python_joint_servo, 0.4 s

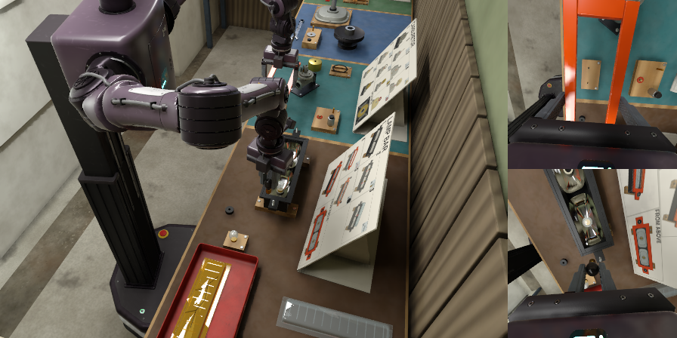R joints 114 33 -125 117 -62 8 -72, 407 -131 161, 0 0 -100, 89 -46 0, 24. L joints 118 68 -131 109 -73 5 26, 423 356 158, 0 0 -100, 98 -21 0, 97. Torso joints 826. Base. Camera 415 -850 950, -5 69 -72, 100 7 0
right.servo_j([1.983, 0.574, -2.173, 2.049, -1.086, 0.137, -1.263])
right.gripper.move(0.024)
left.servo_j([2.060, 1.189, -2.291, 1.909, -1.268, 0.083, 0.453])
left.gripper.move(0.097)
torso.move(0.826)
base.move(0.000, 0.000, 0.000)

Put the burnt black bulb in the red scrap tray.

right.servo_j([1.951, 1.017, -2.228, 2.177, -1.189, -0.023, -1.577])
right.gripper.move(0.019)
left.servo_j([2.063, 1.188, -2.290, 1.909, -1.272, 0.084, 0.454])
left.gripper.move(0.089)
torso.move(0.825)
